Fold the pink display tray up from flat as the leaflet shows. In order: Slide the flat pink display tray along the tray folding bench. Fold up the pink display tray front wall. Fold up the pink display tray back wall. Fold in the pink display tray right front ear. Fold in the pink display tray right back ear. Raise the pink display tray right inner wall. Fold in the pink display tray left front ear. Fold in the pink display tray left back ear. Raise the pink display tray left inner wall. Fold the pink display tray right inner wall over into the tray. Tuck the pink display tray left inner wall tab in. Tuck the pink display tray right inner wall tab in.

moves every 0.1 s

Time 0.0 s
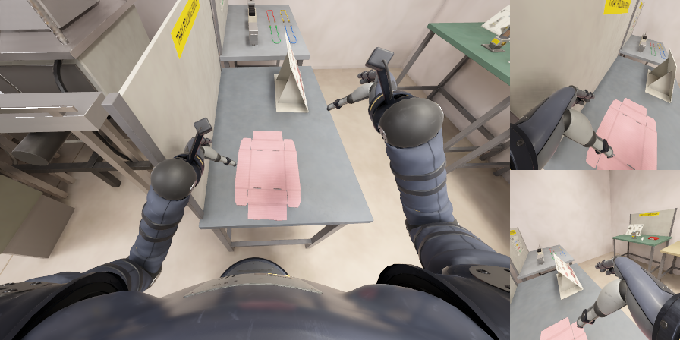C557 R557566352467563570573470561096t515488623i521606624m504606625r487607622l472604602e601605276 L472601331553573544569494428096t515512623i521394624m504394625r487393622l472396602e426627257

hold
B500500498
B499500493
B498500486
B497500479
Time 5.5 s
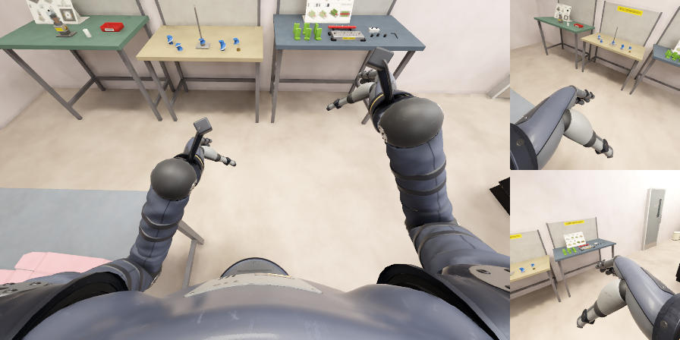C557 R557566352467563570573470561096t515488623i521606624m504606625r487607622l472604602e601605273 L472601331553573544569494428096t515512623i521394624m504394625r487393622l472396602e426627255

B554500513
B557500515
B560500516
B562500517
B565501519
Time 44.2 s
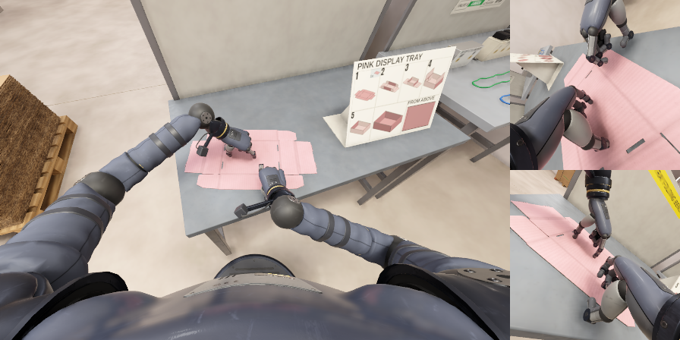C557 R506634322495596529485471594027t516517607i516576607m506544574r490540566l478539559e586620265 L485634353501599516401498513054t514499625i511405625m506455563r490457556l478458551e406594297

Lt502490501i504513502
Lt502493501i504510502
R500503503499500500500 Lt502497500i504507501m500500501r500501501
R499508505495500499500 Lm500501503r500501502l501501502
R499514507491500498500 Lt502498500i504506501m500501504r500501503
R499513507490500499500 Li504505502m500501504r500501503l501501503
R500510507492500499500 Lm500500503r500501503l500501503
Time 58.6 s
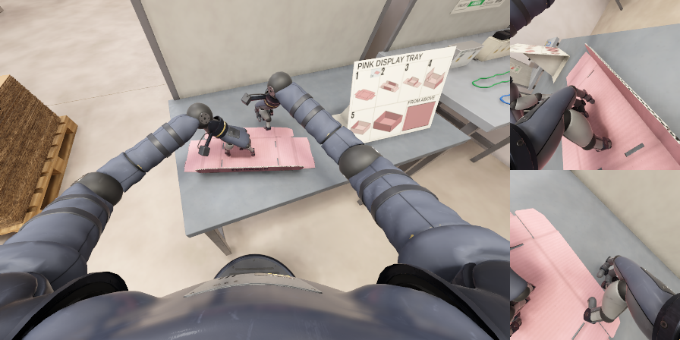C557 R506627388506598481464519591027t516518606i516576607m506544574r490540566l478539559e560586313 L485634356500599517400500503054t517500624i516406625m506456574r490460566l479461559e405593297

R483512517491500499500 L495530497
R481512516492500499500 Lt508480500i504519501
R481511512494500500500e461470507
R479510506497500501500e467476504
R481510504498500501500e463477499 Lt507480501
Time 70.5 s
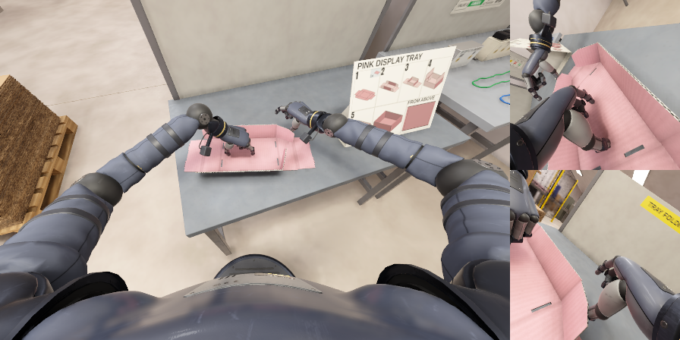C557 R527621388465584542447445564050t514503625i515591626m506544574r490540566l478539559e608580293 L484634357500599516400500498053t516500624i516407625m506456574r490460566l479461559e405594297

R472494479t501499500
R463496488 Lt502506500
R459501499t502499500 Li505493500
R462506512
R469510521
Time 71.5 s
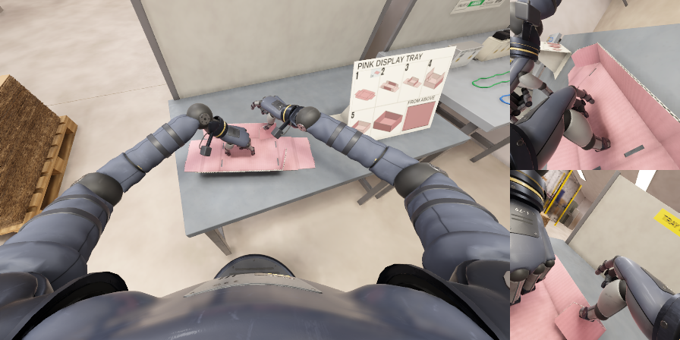C557 R503615386464583541444445562051t516501624i515591626m506544574r490540566l478539559e595587300 L484634356500599516400500498053t515499624i515406625m506456574r490460566l479461559e405594297

R515493490497489498500t500516500i501488501m500500497r500500498l501500498
R517502489497488497500t500516499i501486500r500500497l501500497 Lt502508499i505493500
R520504489497488497500t499497497i500501496m500500501r500500501l500500501e519475496
R521504488496488496500t500499499i500500499m500500501r500500501l500500501e514498489
R520504486496487496500t499489499i499508496m500500502r500500502l500500502e511508487
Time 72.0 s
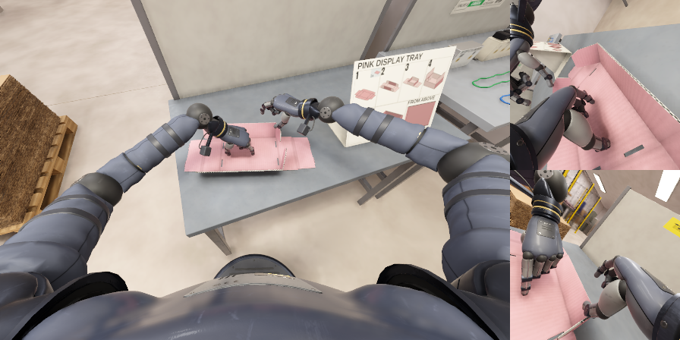C557 R513610378461587529428451550037t515511623i515584624m506544573r490540565l479539559e606573298 L484634357500599516400500498053t515499624i515407626m506456574r490460566l479461559e405594297

R523505485496485495500t500497494i500502494e510507488 Li505493499
R528506486496483494500t500503500i500497500m500499500r499500500e509505489 Li504493499
R530508488496483494500t501518499i501482499m500500497r500500497l500501498e507504491 Lt502509499
R531511491497485494500t500499497i500497492m500500501r499500500l500500501e506501494
R531515494497486494500t500495493i500504492r500500501l500500501e504500496
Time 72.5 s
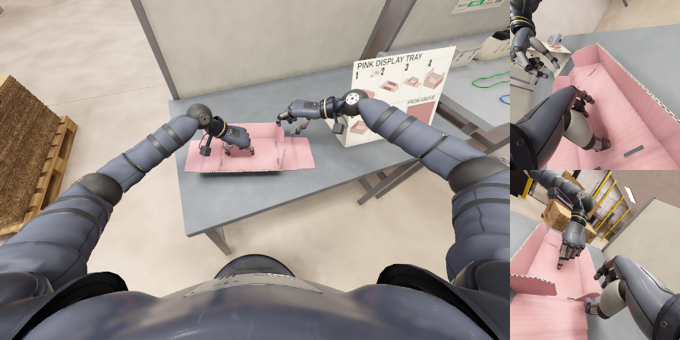C557 R528613368464592513412462528024t516519621i516573619m506543572r490540564l479539558e611575293 L484634357500599516400500499053t515500624i515407626m506456574r490460566l479461559e405594297

R531518495497487494500t499494490i499508493m500500502e502500498 Lt502509499
R531522495498486493500t499500492i500500493 Li505492498
R531525496498485492500t501504493i501496494
R527527497498485492500t501505494i501496496
R522529497499484491500t500502500i500498500
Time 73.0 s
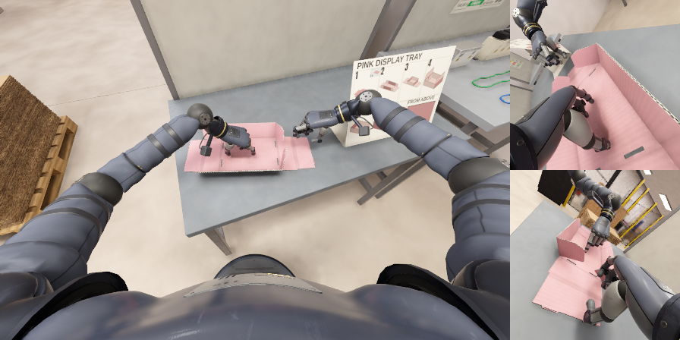C557 R546624363474597502404474504030t516515608i516577608m506543574r490540566l478539560e610576293 L484634356499599516400499499055t514501625i515405625m506456574r490460566l479461559e405594297

R516532499499484491500t500509498i501491497m500500498r500500498l501500498
R510530501500486492500t500501499i500500499m500501500r501500500l501500500
R504518502i500502500m500500501r500500501 Li505495500
R501507503499498498500m500500501r500500501l500500501
hold
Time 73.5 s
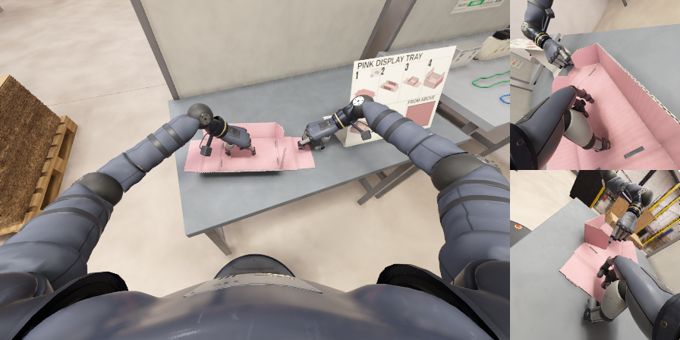C557 R551634361484599498402484485027t516518607i516576607m506544575r490540566l479539560e605578297 L485634356499599516400499499055t514500625i515405625m506456574r490460566l479461559e405594297

R499502503
Li504496501
R499504503
R497509503 Lt503507499
R496513503 Lt504504499
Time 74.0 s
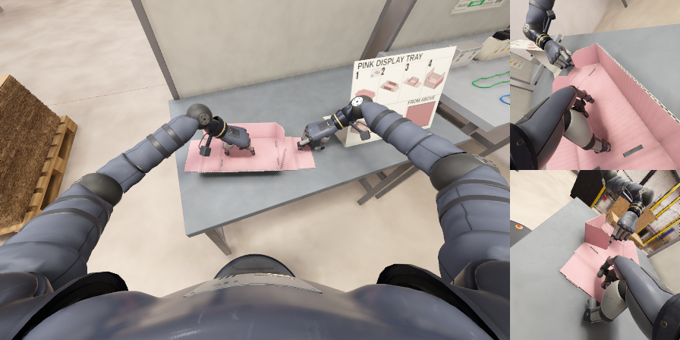C557 R551635361485599498402484485027t516518607i516576608m506544574r490540566l479539560e605578297 L485634356500599516400500499059t514504624i515404626m506456574r490460566l479461559e405594297

R497513503e498501500 Lt504503500i505498500
R497510503 Lt504502500
R495508503 L497528498t504501500i504499500
R490508502 L498528499
R486508502 L500528499t504500500i504500500
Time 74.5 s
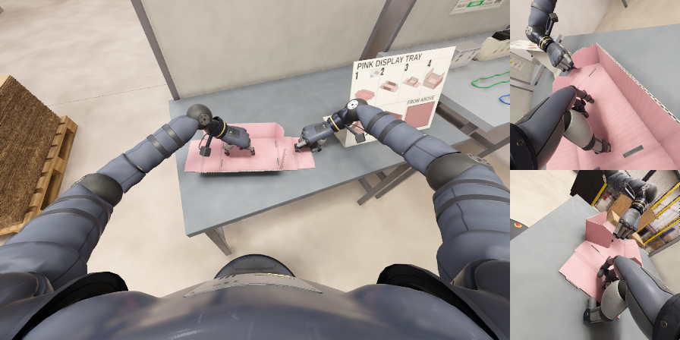C557 R549638361485599499402485485027t516518607i516576608m506544574r490540566l479539560e604579298 L485634357501599516400501499059t514505624i515405626m506456574r490460566l479461559e406594297

R486508502 L502528499t505498500
R488509501 Lt505496501
R489509501t499504499
Rt499505498 Lt505492501i504497500
Rt498506498 Lt505490501
Rt498507498 Lt505489501i504496500
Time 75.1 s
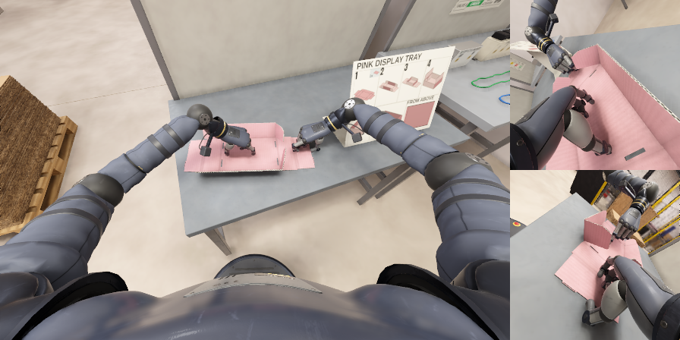C557 R547637361486599499402486486031t517514608i516576608m506544574r490540566l479539560e603579299 L485634357502599516400502499061t514507623i515407625m506456574r490460566l479461559e406594297

R490505501t498507498 Lt505488501
R489501501t498508497 Lt505487501
R489498501t498509497 Lt505486502
R489496501t497510496 Lt505485502
R488494501t497510495 Lt504484502
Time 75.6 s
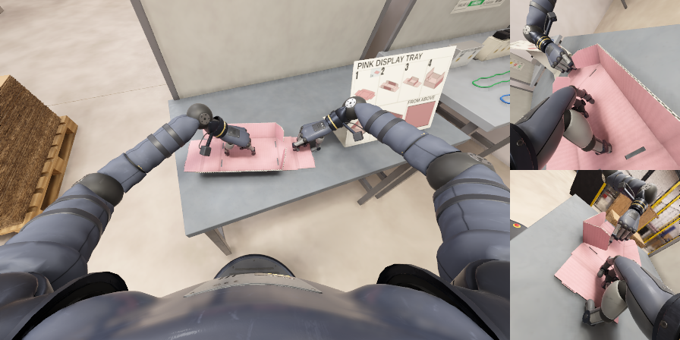C557 R547636361486599498402486486031t517513609i516576608m506544574r490540566l479539560e603578298 L485634357501599516400501500060t515506624i516406625m506456574r490460566l479461559e405594297

R487492501t497511494 Lt504483501i503497501
R485491501t497512493 Lt504481501
R482491501t497512492 Lt504481501
R479491501t497512492 L499528498t504482501
R476491501499498503500t497511492 Lt504483501
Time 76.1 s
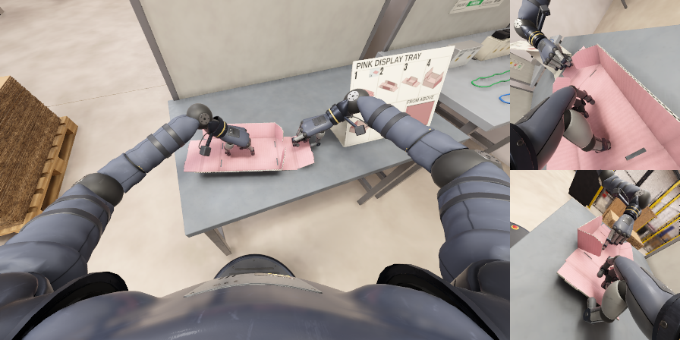C557 R545630361486599499402486486027t516517606i516576608m506544574r490540566l479539560e604576299 L484634357501599516400501499054t515501624i515408626m506456574r490460566l479461559e405594297

R474492501498498509500 L498528498
R473495501496498515500e493508502 L496528498i503495499
R479499502496499515500t499499499
R484498503497500514500t500497501 L497528499
R487499503497500510500t501495502 Li503500501
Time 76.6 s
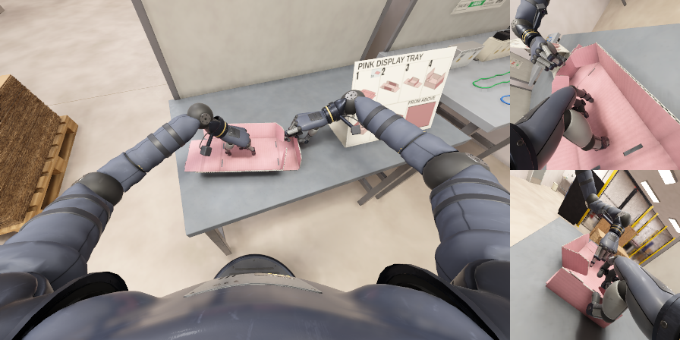C557 R534623360463593495408463486018t514527602i516576608m506544574r490540566l479539560e603579299 L484634356499599516400499499052t514496624i515402625m506456574r490460566l479461559e406594297

R494500503498500506500t501494502 Lt505490501i503501501
R509495503t501492503 L497528498t505491501i503502501
R525493504500500499500t501492503 Li503503501
R533503505500500497500t501493502 Lt505493501i503504501
R532517505500500496500t501497501 Li504505501
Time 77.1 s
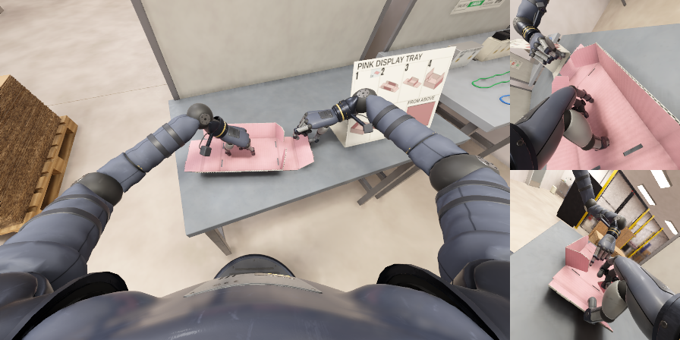C557 R544622360463593495408463486027t516517606i516576608m506544574r490540566l479539560e605578297 L484634356499599516400499499052t514497624i515403625m506456574r490460566l479461559e405594297

R523527505500499496500 L496528499t505494501i504505501
R513528505e496503501 Li504505501
R505519504499500499500 Lt504494502i503506502
Lt504495502i503506502
Li503507501
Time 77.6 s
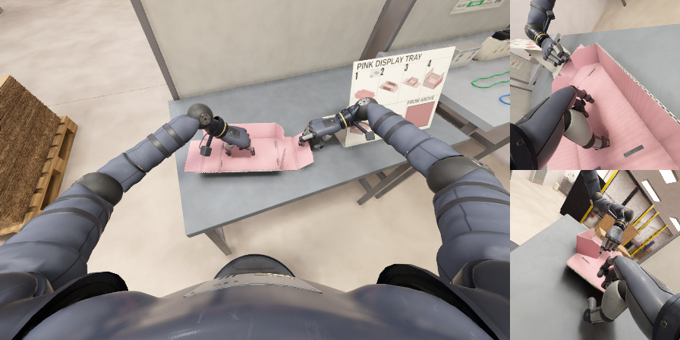C557 R549630360466594495407465485028t516517607i516576608m506544574r490540566l479539560e604580297 L484634356499599516400499499052t514497625i515404625m506456574r490460566l479461559e405594297

Lt504496501
Li504507501
Lt504496500
R498502504 Lt504496500
R498501504 Lt504497500i504507502
Li504508502
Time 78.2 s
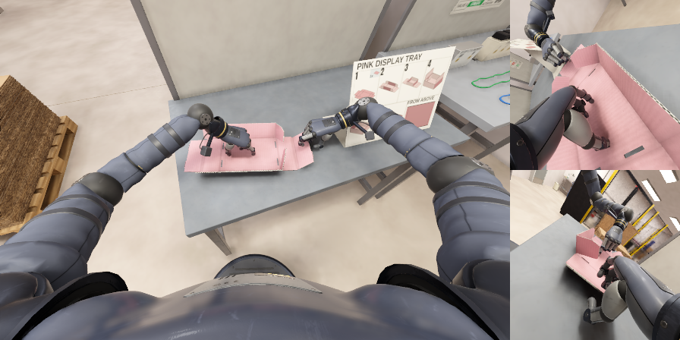C557 R549630361466594495407465485028t516517607i516576608m506544574r490540566l479539560e604580297 L485634356499599516400499499053t514498625i515405625m506456574r490460566l479461559e405594297

Lt504497500
hold
Lt504498501i504508502
R490509502500500498500 Lt504498501i504509502
R476519501500500495500
R469516501500500493500
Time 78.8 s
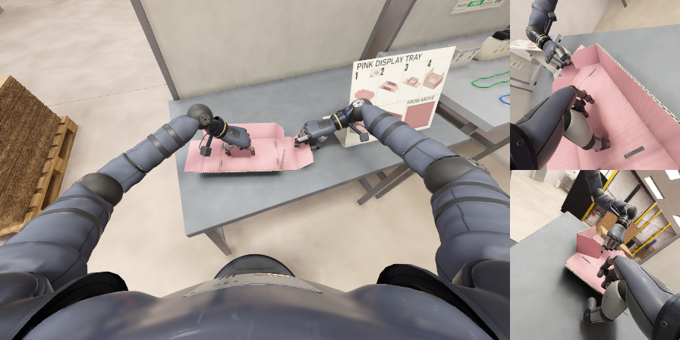C557 R546632360468595495407467485028t516517607i516576608m506544574r490540566l479539560e603581297 L485634356500599516400500499053t515499625i515406626m506456574r490460566l479461559e405594297

R470502502501501493500 Lt504498500
R477490503501501495500
R484484502500500497500t500501500 Lt503499500
R485481503 Li503509501
R483479503e499490506
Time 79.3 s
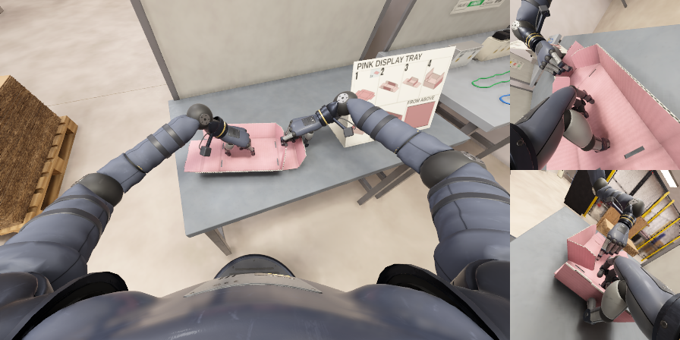C557 R533627360477597497404477486028t516517607i516576608m506544574r490540566l479539560e601578300 L485634356500599516400500499053t515499624i515406626m506456574r490460566l479461559e405594297

R478478503499500503500e498491506 L494528498
R474479502499500506500
R470484502498499508500 Lt504498501
R467490502498499509500t498504498 Li504508501
R477491502498500508500
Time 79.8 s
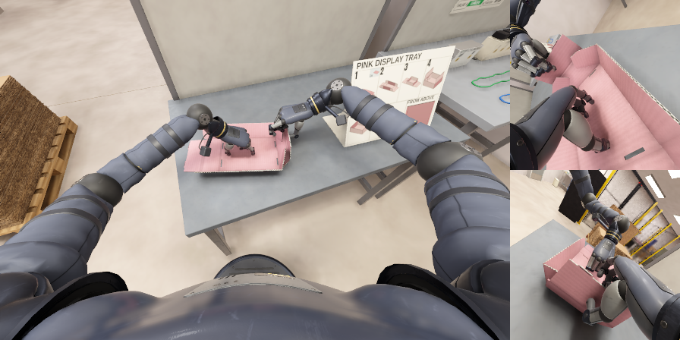C557 R521615360469595496406469485030t517515607i516576608m506545575r490540566l479539560e598576304 L484634356500599516400500499054t514500624i514407625m506456574r490460566l479461559e405594297

R494486503498500507500t498504498m500498499
R513476504499500503500 Lt504498501
R529471504500500496500t499502499e517478496
R526478504500500495500
R511492504t501499501m500501501
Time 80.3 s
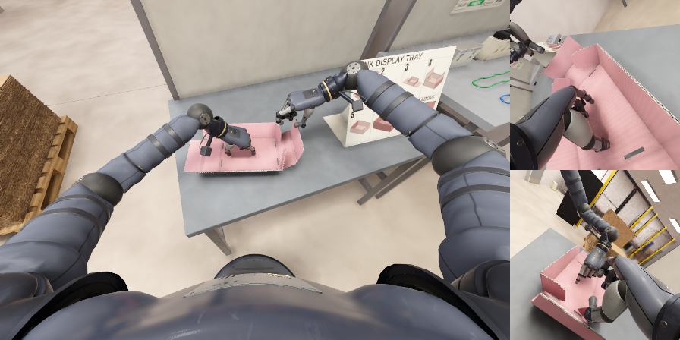C557 R526601359467594496407467486024t515520605i516576608m506543574r490540566l479539560e603570302 L485634356500599516400500499054t514500624i515406625m506456574r490460566l479461559e405594297

R501502504499500499500t501498501
Rt501497501
hold
Rt500499502i500501503m500500501 Li505509502
Rt501495509i500508511m499501513
Rt502486515i502519516m498516536
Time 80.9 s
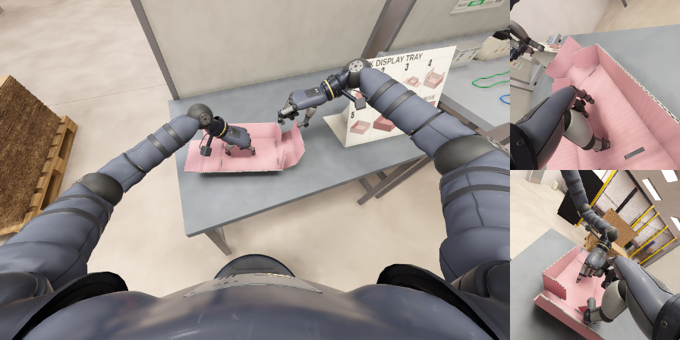C557 R527601359467594496407467486030t516516610i516579613m506544578r490540566l479539560e603570302 L485634356500599516400500499053t514500624i515406625m506456574r490460566l479461559e405594297

Rt500476514i506525512m499540546
Rt498476508i506516506m501554534 Lt503499501
Rt500485501i505505501m502545514
Rt499494499i503502500m502526502
Rt499499500
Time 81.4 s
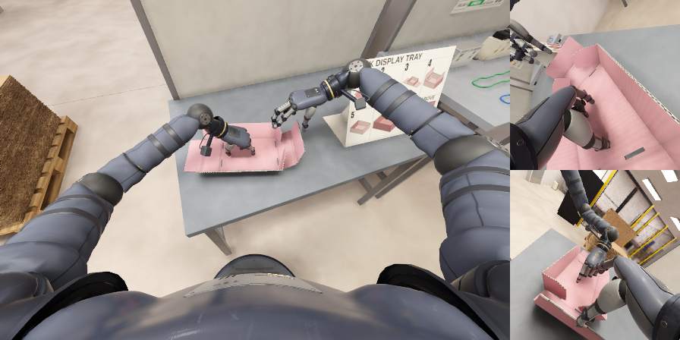C557 R527601359467594496407467486096t517488623i523600626m506602626r490540566l479539560e603570302 L485634356500599516400500499053t514500625i515407626m506456574r490460566l479461559e405594297

Ri501505498
Rt499502501i500501500m499500500
R497503504501501499500t500502501i500501500m500498500 L494520499497500503500
R492504504502503497500i500501500m500499500 L495507501497499502500i504508501
R489504503503504496500t500502501 L492496501497498502500t504500500
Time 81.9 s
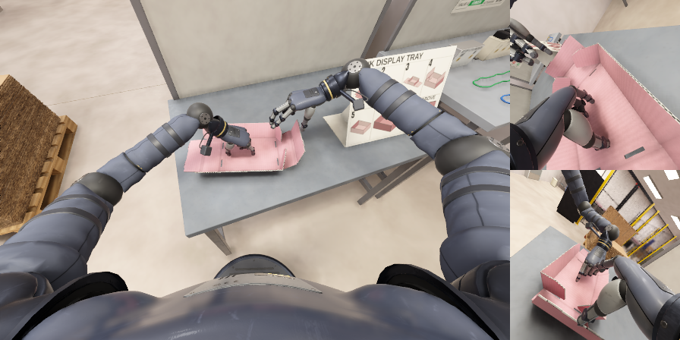C557 R526602359469595498406469487096t515490624i524603625m506604625r490540566l479539560e603569301 L484633355499599515400500498052t515499625i517406626m506456574r490460566l479461559e405593296

R489503500504505497500t500510502i500495501m500495500r500500498l500500499 L488486500498496501500
R487503498504505497500t500504501i500497500m500496500r499500500l501500500 L480476500498495497500t499501499i500502500
R485504498504504496500i500498500m500500499r500500501l501500500 L471472499497493494500t498501499i497494499
R480506499504503494500t500510501i500496501m500495500r500500499l500500499 L470474498497491492500t497501499i496493499
R474508499503502493500t500500499i500497500m500496500r501500500l499500500 L476477496497488490500i497494499
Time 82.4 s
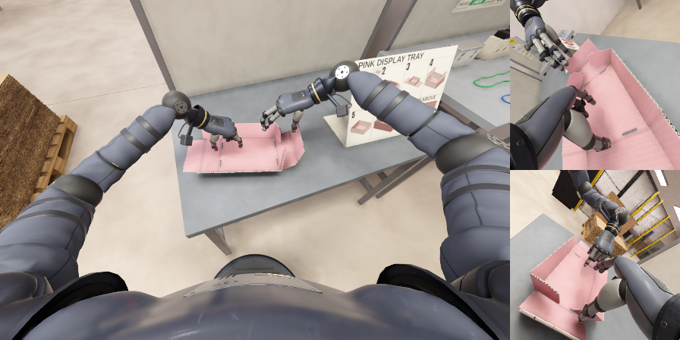C557 R519604359476597506403477493090t515495625i524600626m506602625r490540566l479539560e602568301 L474623355503599510401505488051t516499624i517411626m506456574r490460566l479461559e395590291

R470510499503502493500t500499499i500497500m500494501r500500501l500500501e484494513 L484481493498486489500
R467511499504503492500t500497498i500499499m500496500r500500501l500500501 L488484490499486490500
R470519499504503491500t500502500m500498500 L490487488500486490500e478499475
R477530498503502490500t500516501i500494501m500492500r500500498l500500498 L491490488501486490500e478499473
R487537499502502490500t500501500i501500500m500499500r499500500l501500500 L492494488502485490500
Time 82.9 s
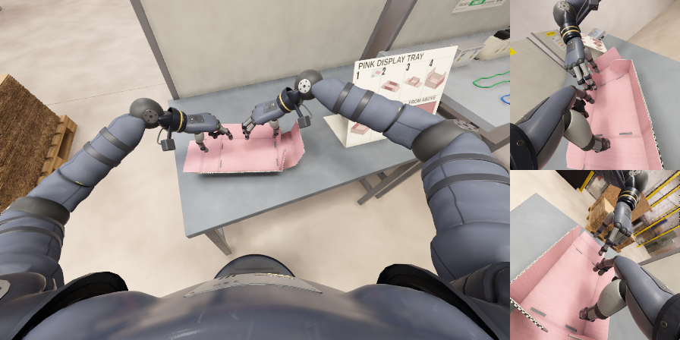C557 R503614359495599513400495496076t515502625i523594626m506593626r490540566l478539559e592567309 L467612350522597513412525460054t515500624i515406625m506456574r490460566l479461559e383590278

R496539499502501493500t500510500i500494500m500494499r500500499l501500499 L491497487502485490500
R500537498501500496500t500493499i500501499m500503500r500500501l500500501 L491500484503485491500
R501532499500500498500m500503500 L491502483504485492500
R501525499 L490503481505485493500
R500521499e498507499 L490504480506486493500
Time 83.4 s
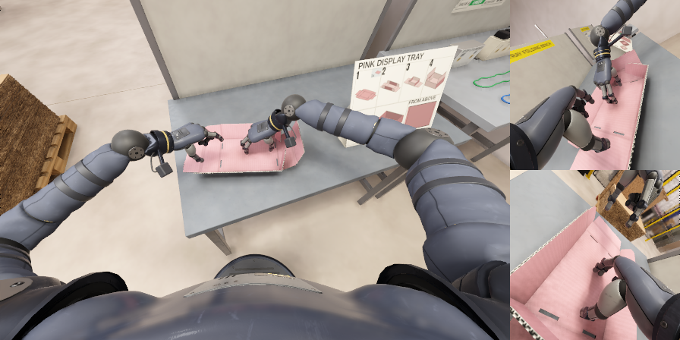C557 R502632359503599514400503497076t515501625i524593625m506593625r490540566l478539560e588574309 L462612342532591525430540441054t515500624i515406625m506456574r490460566l479461559e373590259

R501519498500498500500i500501500 L492506479508486494500
R505527497500495498500 L493510479508486494500
R505529497499495497500i501503501 L494509486506489496500
L496506497
R504529498i503503501
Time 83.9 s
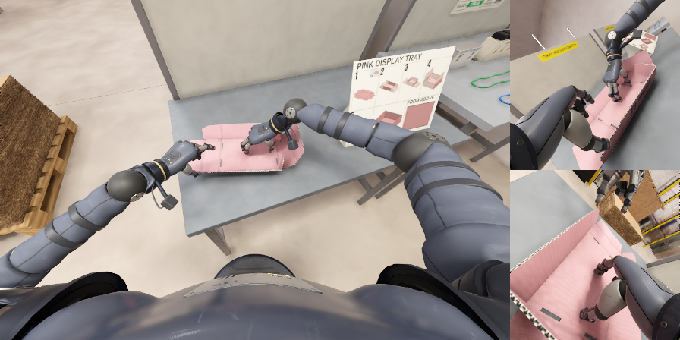C557 R502633360498599516400499493078t515500624i520592625m506594625r490540566l478539560e588575310 L458614334532583545450555433054t515500624i515406625m506456574r490460566l479461559e374597242

Ri504504500
hold
Ri505505500
Ri506505500
L499503506
Ri507506500 L498503507
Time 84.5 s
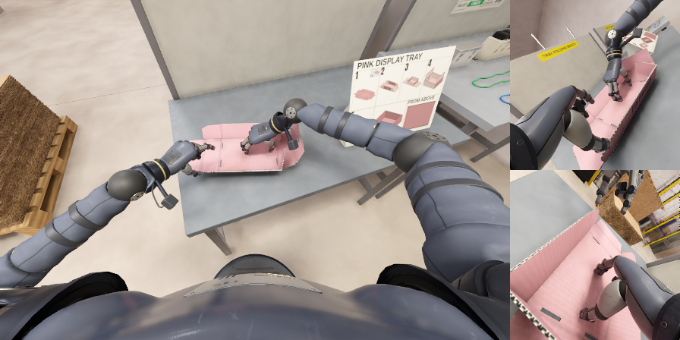C557 R502633360498599516400499493078t515500624i520592625m506594625r490540566l478539560e588575310 L458614334532584544450555433054t515500624i515406625m506456574r490460566l479461559e374597242

R504529498i507506500 L499503506
Ri508506500
Ri509506500
Ri509506500
Ri510506500 L499504504
L498518504
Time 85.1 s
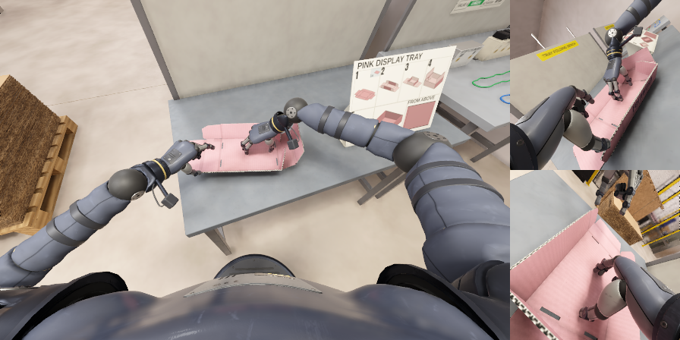C557 R502633360498599516400499494077t516501624i522593626m506594625r490540566l478539560e588575310 L458614335532584544450555433054t515500624i515406625m506456574r490460566l479461559e374597242

Rt498498500 L497530507
Ri509506499 L498522520
L500506532
Rt497497500 L507492536499499500500
Ri510507498 L515486533499497500500
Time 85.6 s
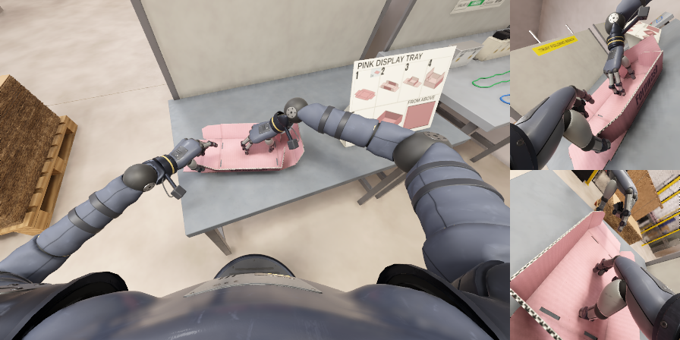C557 R502633360498599515400499494077t517501625i523593626m506594625r490540566l478539560e588575310 L458622343532584544450554433055t515501624i515406625m506456574r490460566l479461559e377600250

Rt496497499 L526487526500496499500
L533493518500495500500t501498501
L534500508500494500500
Rt496497499 L532504500500494500500t502497501
R503529495t495497500i509507499 L523506496500494500500
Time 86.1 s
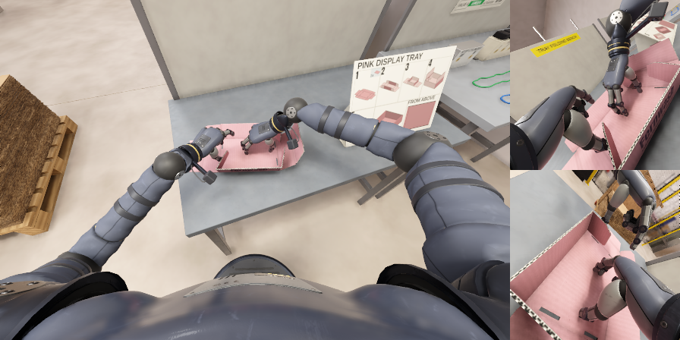C557 R502633360498599515400499495078t516500624i524593625m506594625r490540566l478539560e588575310 L473617351528584547456555429055t514502624i515406625m506456574r490460566l479461559e397616258

L514504495500496500500
Rt495497500 L503487492499505500500
L492471493499513500500
Rt495496499 L479477511499510500500
L471492531499504499500
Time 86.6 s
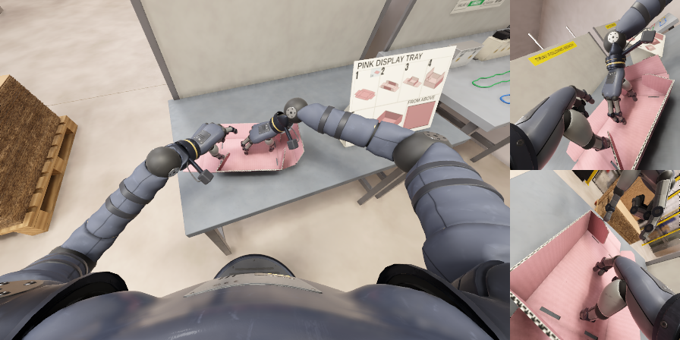C557 R502633360498599515400499494080t513499624i524595625m506594625r490540566l478539560e588575310 L475609348531584544450554432053t516499625i515406625m506456574r490460566l479461559e391610262

Ri508506500 L470501543500502499500t500501500
L473504549
Rt498499500i508505500 L477504551
Rt500500499 L479504552
Rt501500500 L482506552
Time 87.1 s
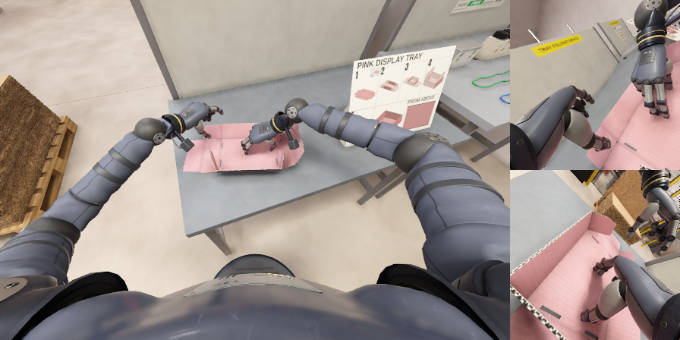C557 R502633360497599515400498494082t512498624i524595625m506594625r490540566l478539560e588575309 L461609373533584544450555433054t516500625i515406625m506456574r490460566l479461559e386599275

Rt502505501i502499500m500498500 L485507553
Rt503511502i500495501m500496500r500500498l501500498 L488510553
Ri499494501m500496500r500500497 L491515549
Rt504510501i501496501m500498500r500500497l501500497 L495529531
Rt504508501m500501500r500500497 L498539509
